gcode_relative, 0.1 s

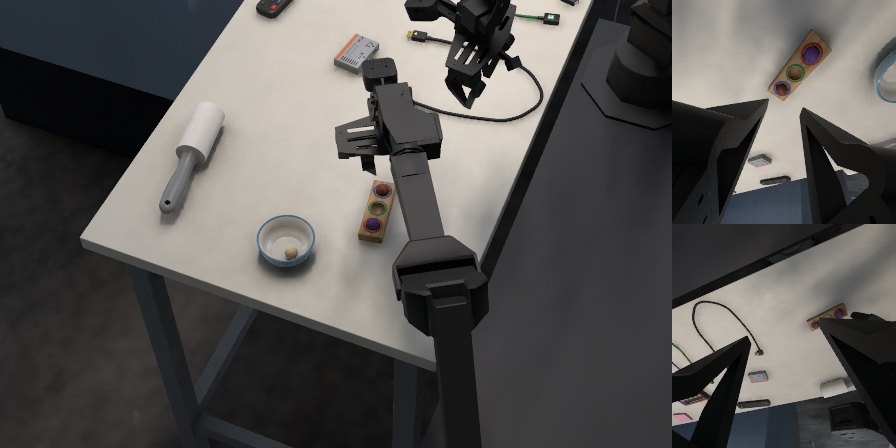R 265 -112 246, 5 -2 -100, 9 100 -1, 66. L 367 -22 123, 12 -21 -97, 85 52 -1, 31. Camera -26 986 1415, 26 -54 -80, -92 -39 -3

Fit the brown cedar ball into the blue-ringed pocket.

T2 G91 G1 X-0.4 Y0.8 Z0.1 A0.1 B0.1 C0.0 S31.1
